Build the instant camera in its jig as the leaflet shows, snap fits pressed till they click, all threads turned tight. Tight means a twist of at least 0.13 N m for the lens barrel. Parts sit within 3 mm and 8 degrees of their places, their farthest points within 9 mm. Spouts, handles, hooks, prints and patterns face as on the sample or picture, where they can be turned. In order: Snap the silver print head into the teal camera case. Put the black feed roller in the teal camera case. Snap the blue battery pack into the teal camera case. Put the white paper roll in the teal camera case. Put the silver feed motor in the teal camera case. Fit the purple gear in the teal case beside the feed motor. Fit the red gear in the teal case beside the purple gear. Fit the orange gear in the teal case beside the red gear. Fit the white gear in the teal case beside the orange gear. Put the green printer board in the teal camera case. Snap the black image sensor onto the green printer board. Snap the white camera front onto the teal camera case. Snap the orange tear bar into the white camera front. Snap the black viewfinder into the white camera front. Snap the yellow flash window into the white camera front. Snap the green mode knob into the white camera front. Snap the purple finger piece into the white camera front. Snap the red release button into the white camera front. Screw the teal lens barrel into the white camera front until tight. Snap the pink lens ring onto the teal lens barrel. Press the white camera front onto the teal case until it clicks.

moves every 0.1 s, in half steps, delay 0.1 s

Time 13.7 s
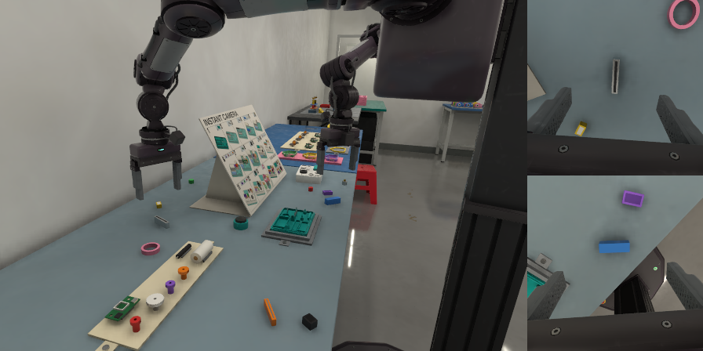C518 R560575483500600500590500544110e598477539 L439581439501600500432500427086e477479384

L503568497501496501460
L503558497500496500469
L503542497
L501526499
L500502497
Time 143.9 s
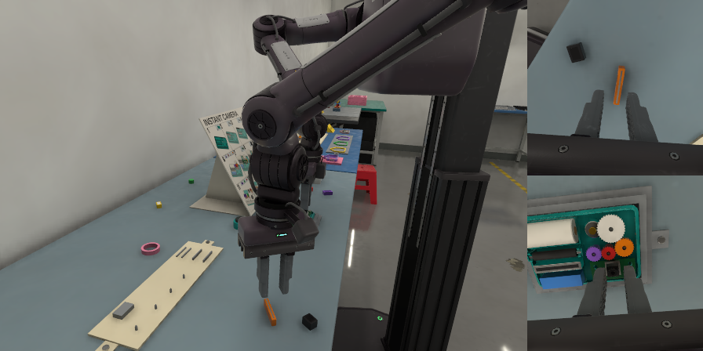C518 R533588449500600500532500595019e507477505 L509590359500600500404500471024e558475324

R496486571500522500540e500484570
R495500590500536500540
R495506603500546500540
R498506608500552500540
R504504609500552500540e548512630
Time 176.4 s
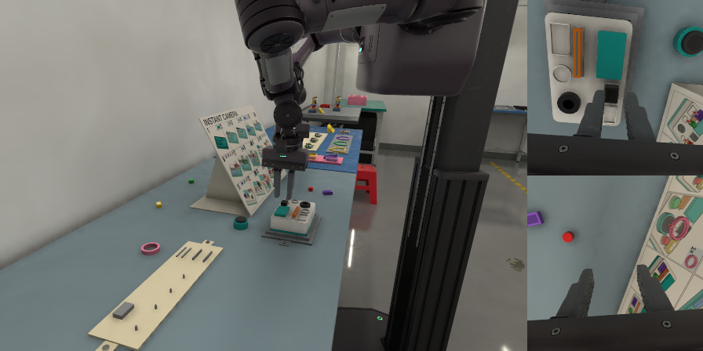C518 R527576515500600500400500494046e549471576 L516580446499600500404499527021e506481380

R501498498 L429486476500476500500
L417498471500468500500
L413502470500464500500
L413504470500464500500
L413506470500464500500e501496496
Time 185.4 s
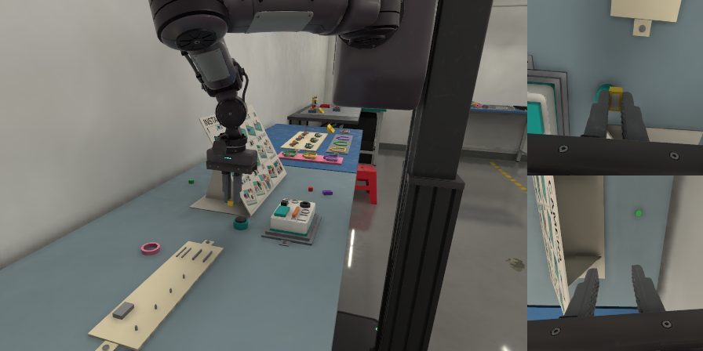C518 R458520526501600500402501520035e532435545 L488580431500600501405500530012e479483363

R458542504501508502500 L581494536e474498566
R468556505501512502500 L581492550e468490595
R477570504501516502500 L579492560e469486613
R488582503498518501500 L579492567e477484627
R494590501498522501500 L574494563e492482628
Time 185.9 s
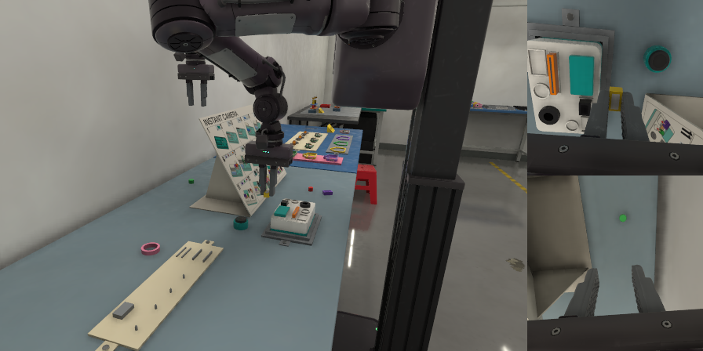C518 R447538527501600500405501532035e520447539 L511579446500600500405500530012e472482391

R500600500501524502500 L560504551e501494599
R502604499501524502500 L541516534e506514561
R501604497501524502500e479578501 L524520516
R501596497501520502500e482580497 L509516504
R503578498500514500500e486570492 L502508499
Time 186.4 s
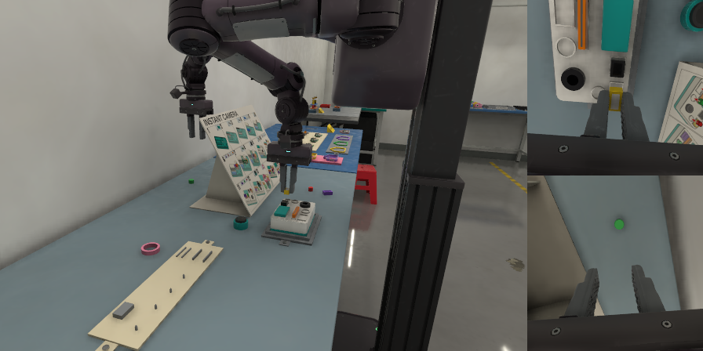C518 R447564527500600500414500551035e515462540 L521582454500600500405500530012e472484408

R503558498500508500500
R503538498
R503520498
R502506499
hold
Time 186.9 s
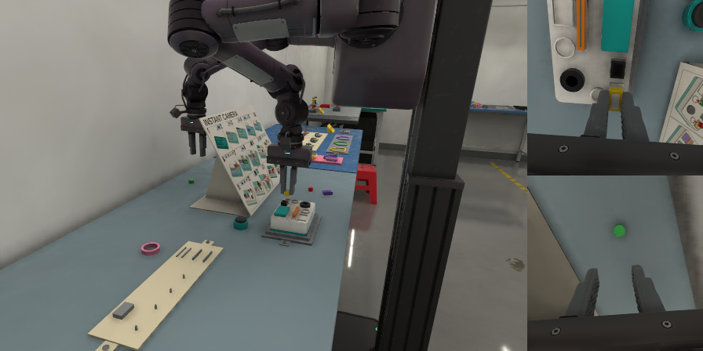C518 R447576527501600500417500555035e514473539 L521582454500600500405500530012e472484408

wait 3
R504498500 L503498501
R505496501
L503500501
hold
hold
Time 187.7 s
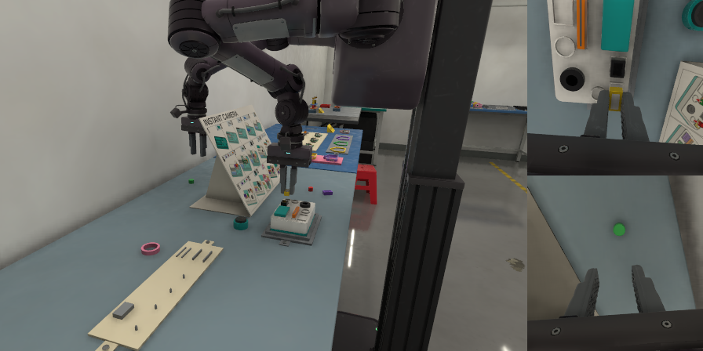C518 R447576528500600500417500555035e514473540 L521582455500600500405500530012e473484408

L500502500
L501508502
L501512502
L502514499
L502512499
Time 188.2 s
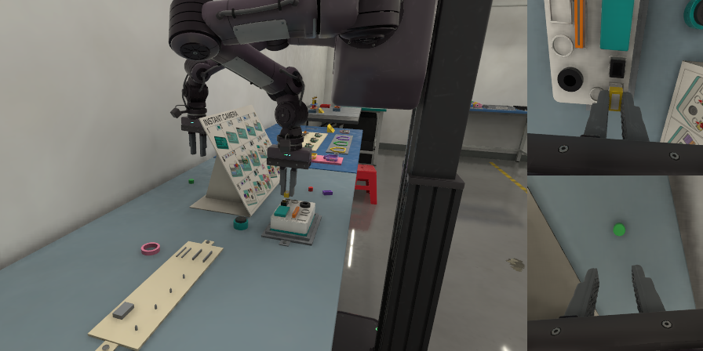C518 R447576528500600500417500555035e514473540 L521584455500600500405500530012e473486409

L502510503
L503508505
L504506502
L503506501
L502506499
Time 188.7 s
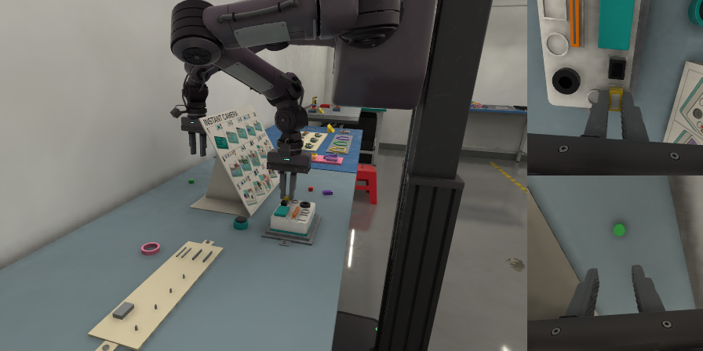C518 R447576528500600500417500555035e514473540 L521587456500600500405500530012e473488409

hold
hold
L501508497
L501514497
L501522497
L501528497
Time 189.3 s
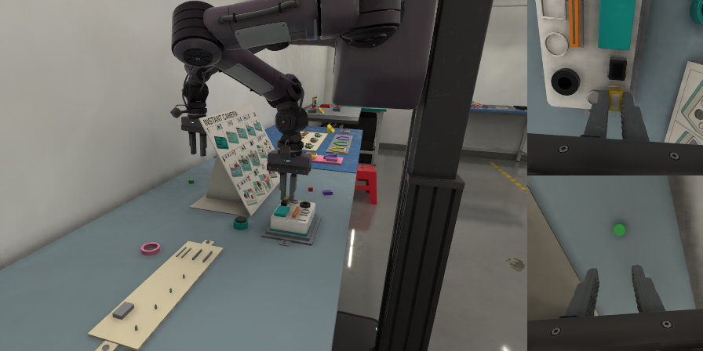C518 R447576527500600500417500555035e514473540 L521588456500600501405499530012e473488409

hold
hold
hold
L501516497
L501508497
L501500497
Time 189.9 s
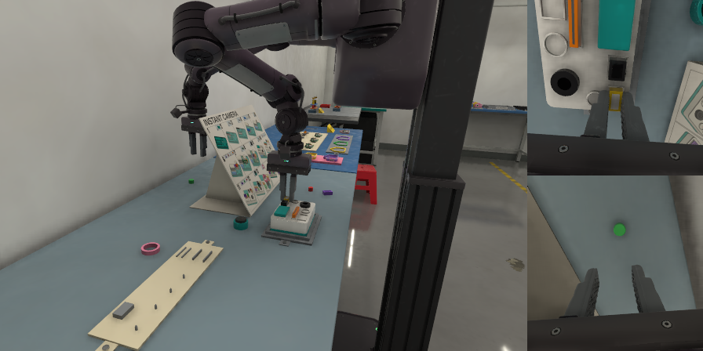C518 R447576527500600500417500555035e514473539 L521588456500600500405500530012e473488409

L501494497
hold
hold
R503498498
L502496499498500501500
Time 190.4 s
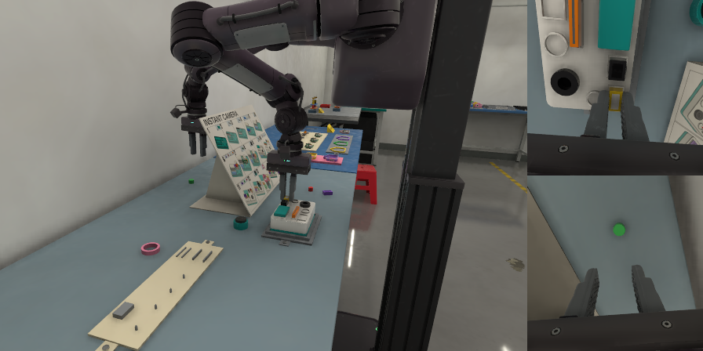C518 R447576528500600500417500555035e514473540 L521588456500600501405500530012e473488409

hold
hold
L502502499
L502504499500500500510
L502502499500500500506
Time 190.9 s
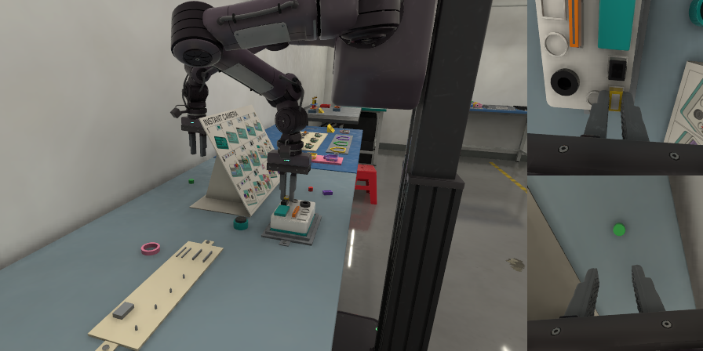C518 R447576527500600500417500555035e514473540 L521588456500600500405500530012e473489409

hold
hold
hold
hold
R501500497 L502498499
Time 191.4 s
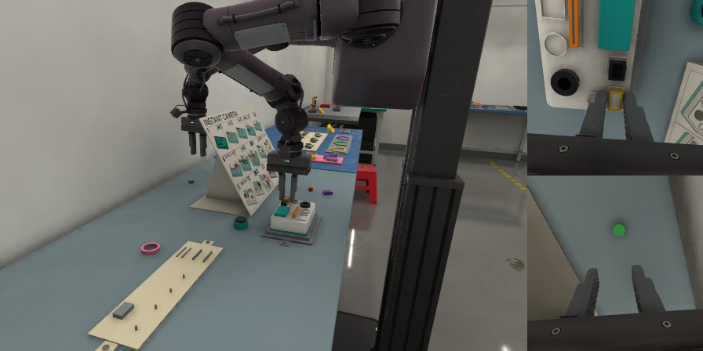C518 R447576527500600500417500555035e514473540 L521588456500600500405500530018e473489409

R496506493500504500500 L502486499
R490516487500510500500 L500472496
R483528480500518500500 L491462489
R475538473501526502500 L480462477500500500537
R475540473501526502500 L460476459e490466432
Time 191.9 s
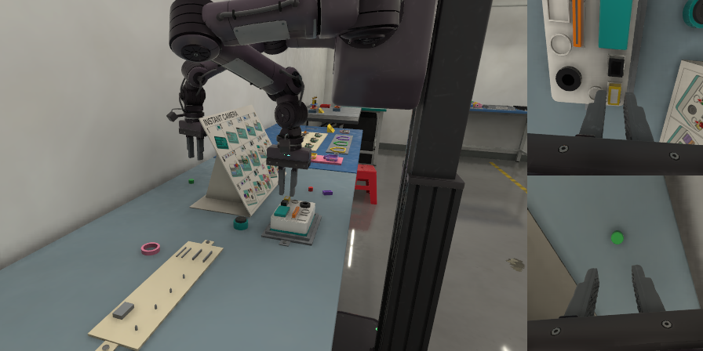C518 R444581524501600500423500564035e510480532 L520582454500600500405500530018e472483405

R480536477500522500500 L441494444e495470408
R489526485500512500500 L431504441e504476400
R499516494501504502500 L424506445
R504506500 L414500456
L406496462
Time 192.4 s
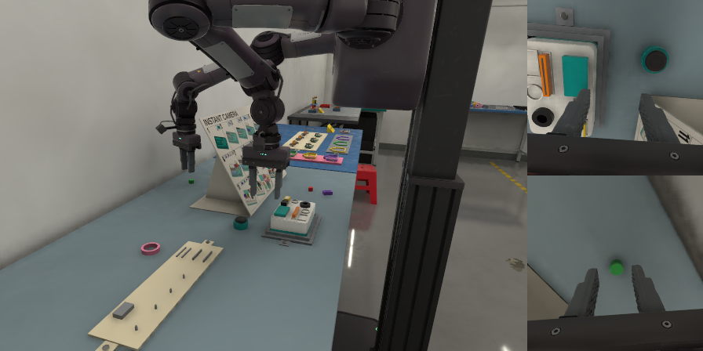C518 R439589520500600500432500573035e508487523 L503581441500600501405500530055e472478384

R504498502 L399494467
L395492471e514478464
L394488477
L396486480
L397486482
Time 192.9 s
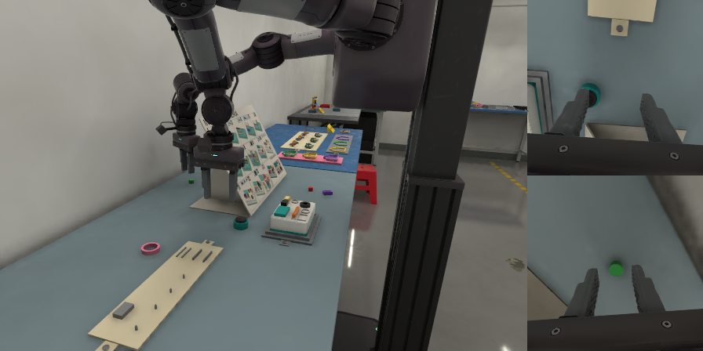C518 R439589520500600500432500573035e508488524 L475579432500600501405500530055e477472369

L397486482
L394486481e492488518
L394486481
L397486482
L398488481
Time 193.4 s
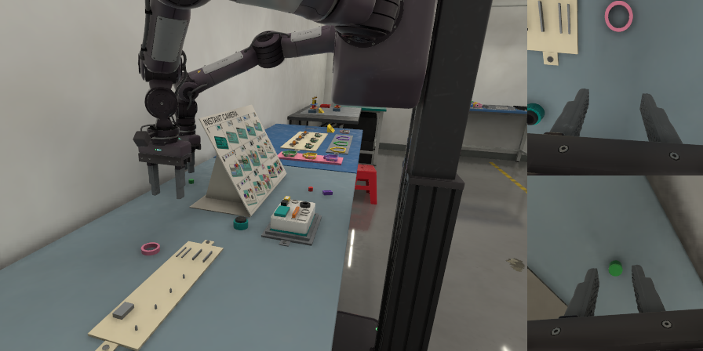C518 R439589520500600500432500573035e508487523 L442575426500600500405500530055e476469371

L398486481
L405488481
R507498500 L422498486
L444510491
L469516495
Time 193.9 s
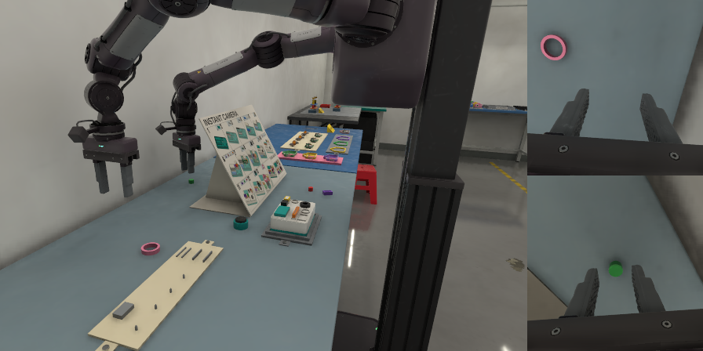C518 R439589520500600500432500573035e508487523 L418573422501600501405500530055e473471381

L492516498
L502510499
hold
hold
hold
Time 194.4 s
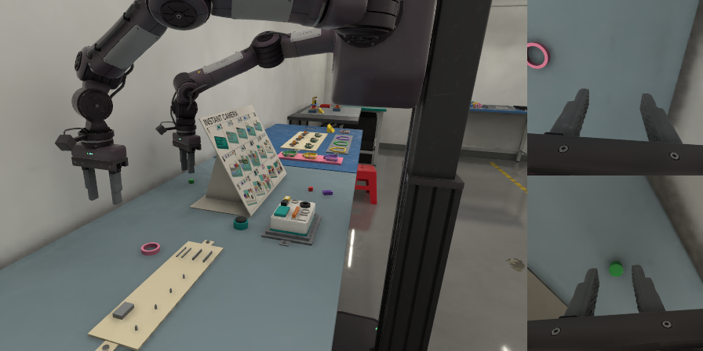C518 R439589520500600500432500573035e508487523 L414577421500600500405500530055e472474385

hold
hold
R508498502 L505496501
R511498503
R508498502
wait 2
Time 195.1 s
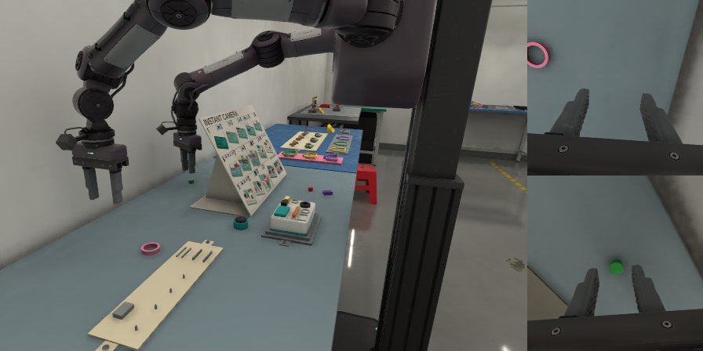C518 R439589521500600500432500574035e508487524 L414577421500600500405500530055e472474385

R513510506
R518524510
R515536510
R509540507
R507532500
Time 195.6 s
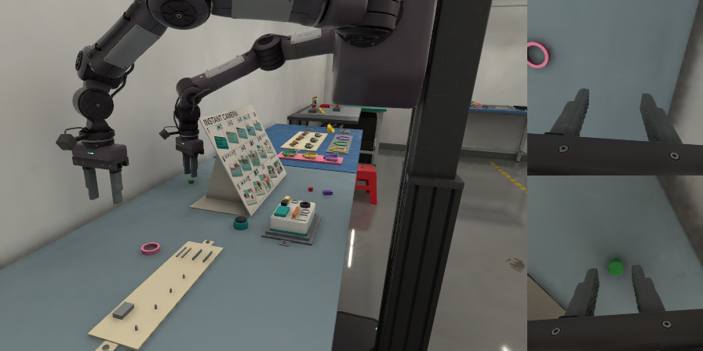C518 R441596522500600500432500573035e509492523 L414577421500600500405500530055e472474385

R507518500
hold
R506500503
R506498503500500500465
R507498500
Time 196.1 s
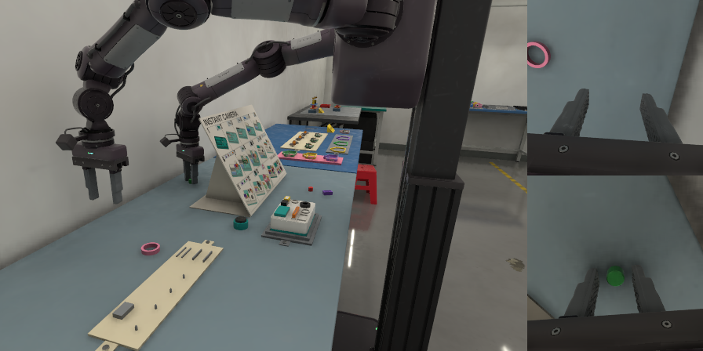C518 R441600522500600500432500573035e509494521 L414577421500600500405500530055e472474385

hold
hold
hold
hold
R507494500
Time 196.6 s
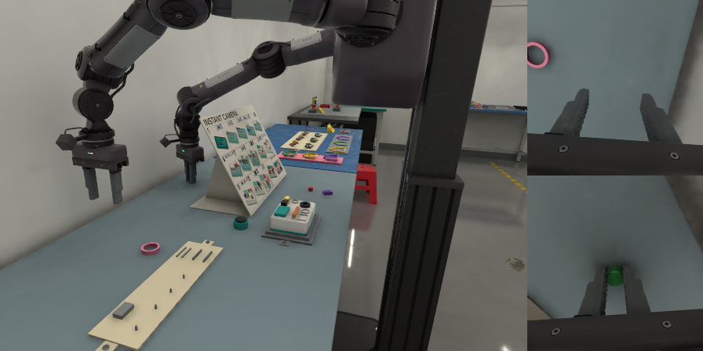C518 R441600522500600500432500573017e509495520 L414577421500600500405500530055e472474385

R507484500
R508468502
R508446502
R507424500
R507406500
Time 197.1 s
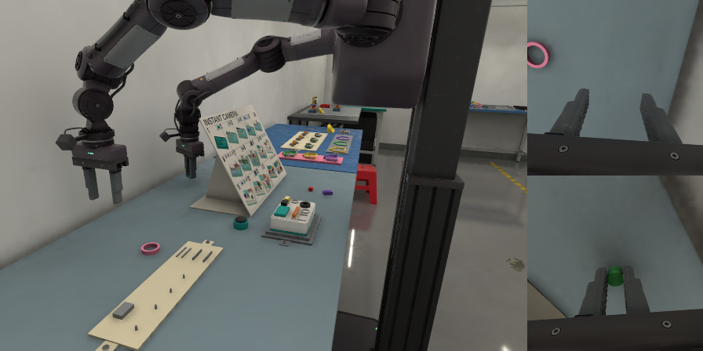C518 R441593522500600501432500573016e509489525 L414577421500600500405500530055e472474385

R507396500
R505390501
R504390500
R504390500
R504392500
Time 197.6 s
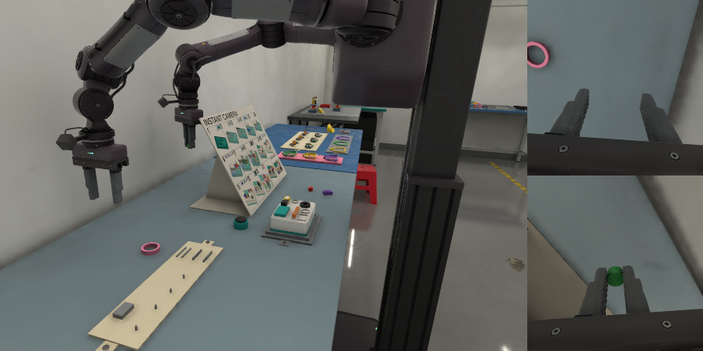C518 R441565522500600500432499573016e512470535 L414577421500600500405500530055e472474385

R504394500
R506400499e508442482
R508414498e509440476
R512426493e508450479
R520438486e510462489
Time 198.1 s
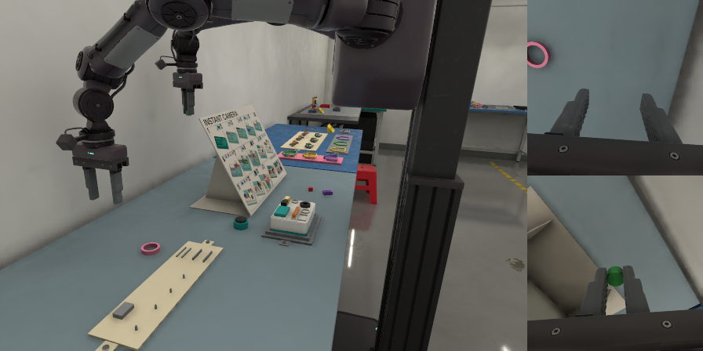C518 R442538522500600500432500573016e515453534 L414577421500600500405500530055e472474385

R530450480500502500500e517462497
R541460471500506500500e523464507
R552468462500510500500e525466511
R561478455499516498500e524472514
R567488449499520498500e524474514
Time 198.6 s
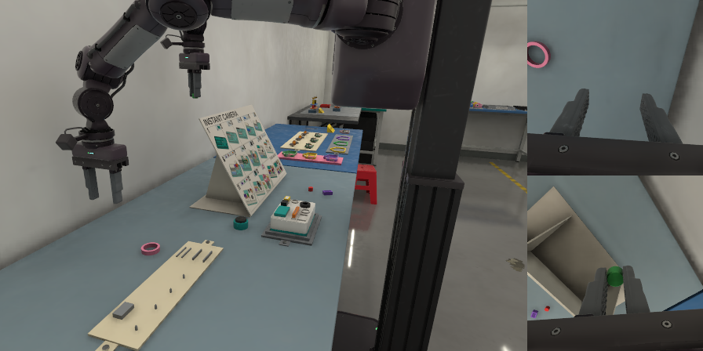C518 R450524515500600501435499576016e522440537 L414577421500600500405500530055e472474385

R574496440500526500500e524478514
R581502436500530500500e519492517
R579506437499530498500e514494512
R573508443497530499500e509490504
R566518447500528500500e502500503
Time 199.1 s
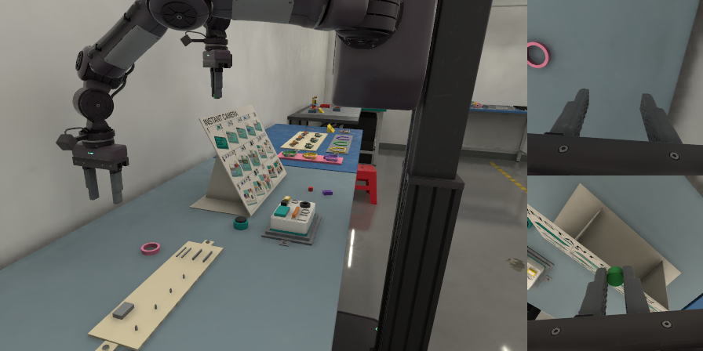C518 R472524497500600500458500591016e530434542 L414577421500600500405500530055e472474385

R564530451500526500500e492514502
R559544454499526498500e482524501
R557554455499528498500e476530498
R556566458500530500500e468536493
R553576460498530501500e464544486
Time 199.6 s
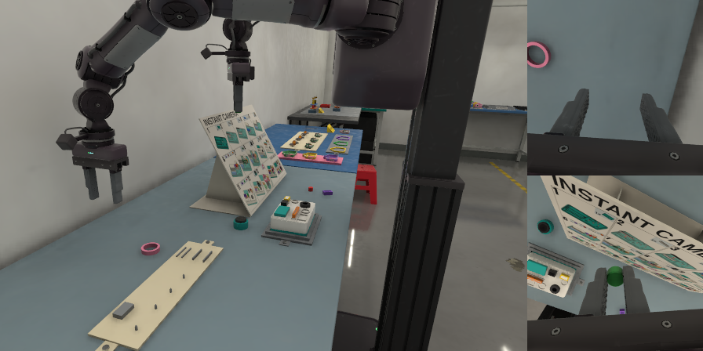C518 R487534485501600501481500598016e527438542 L414577421500600500405500530055e472474385

R549584462498532501500
R548588463500534500500
R547590465500534500500
R547590465500532500500e461576477
R545588466500528500500
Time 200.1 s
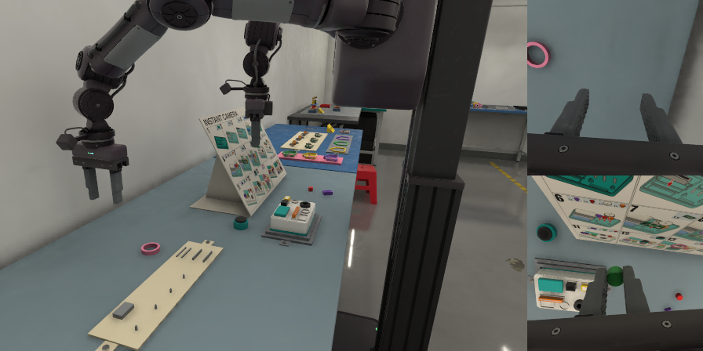C518 R500557474501600500511500599016e516453537 L414577421500600500405500530055e472474385

R540582469499524503500
R531570477499516503500
R521556488
R511540496500502500500
R506524499
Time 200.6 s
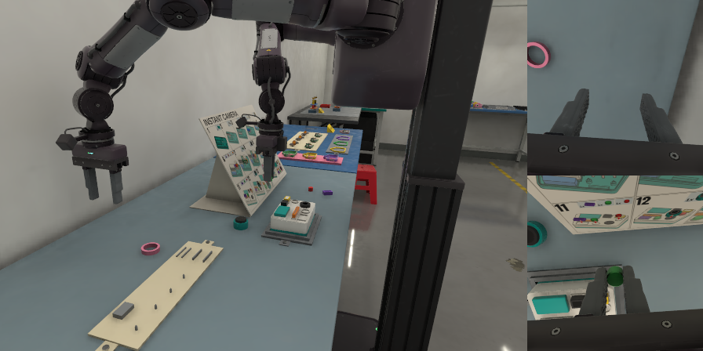C518 R509578466500600500529500596016e509470529 L414577421500600500405500530055e472474385

R504510500
hold
hold
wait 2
R498500501
R497498502
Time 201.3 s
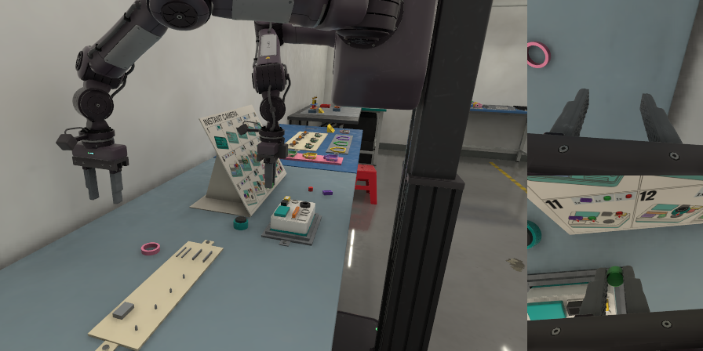C518 R509582466500600500530500595016e509473528 L414577421500600500405500530055e472474385

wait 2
R503500501
hold
B498501500
B489507500
B477515500
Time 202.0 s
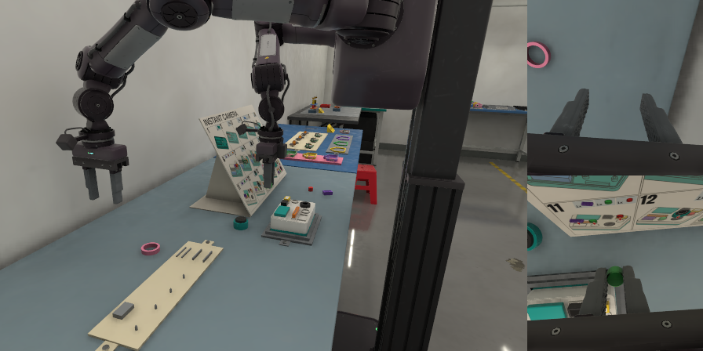C518 R509582466500600500530500595016e510473527 L414577421500600500405500530055e473474384

B465523500
B457527501
B454529501
B457527500
B466522500
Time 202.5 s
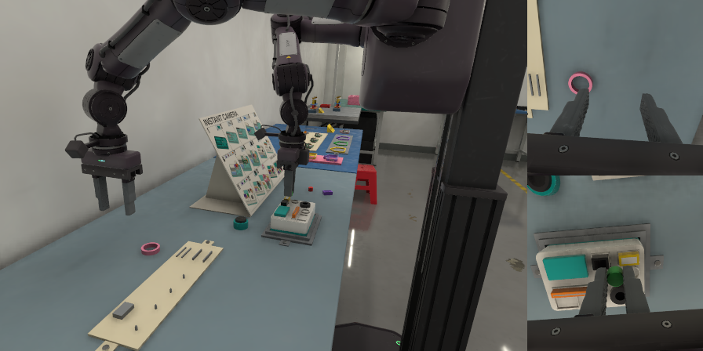C518 R526581446500600501530499596016e527473506 L431576400500600501405499530055e490474363

B477515500
B491506500
hold
hold
hold
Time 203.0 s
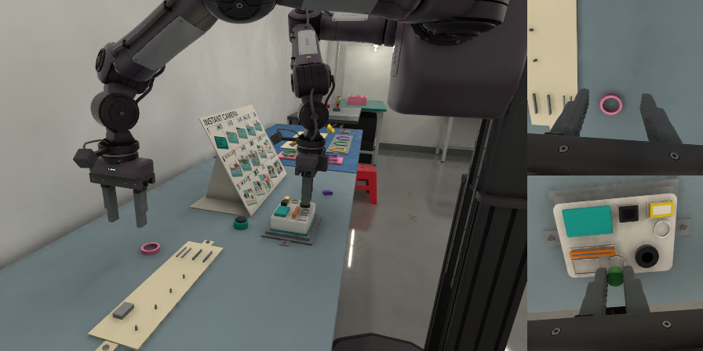C518 R532582439500600501530500595016e532473501 L437577394500600500405500530055e495475359

hold
hold
hold
hold
hold
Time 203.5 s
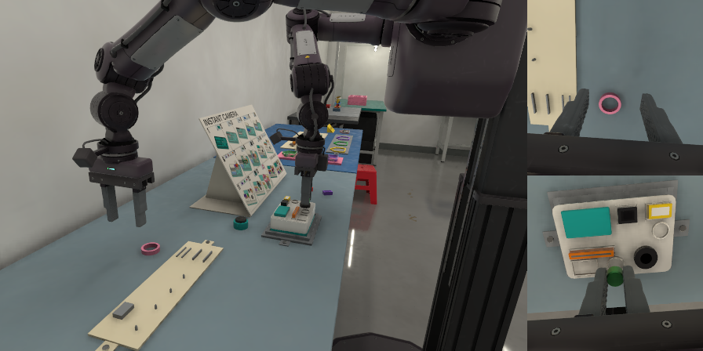C518 R532582439500600501530499596016e531473501 L437577393500600501405500530055e495474358

hold
hold
hold
hold
hold
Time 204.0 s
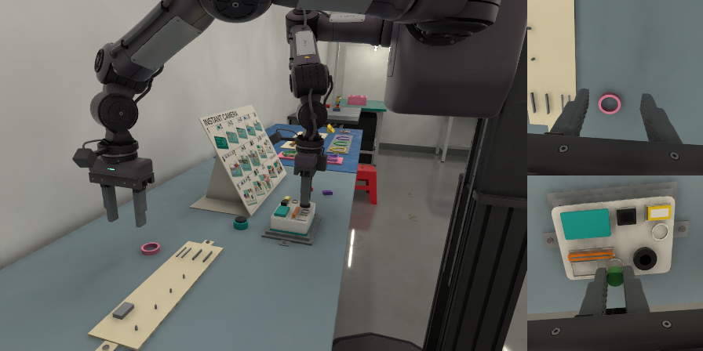C518 R531582439500600500530500595016e531473501 L437577394500600500405500530055e495474358

hold
R501506502
R499512503
R501516502
R502516503
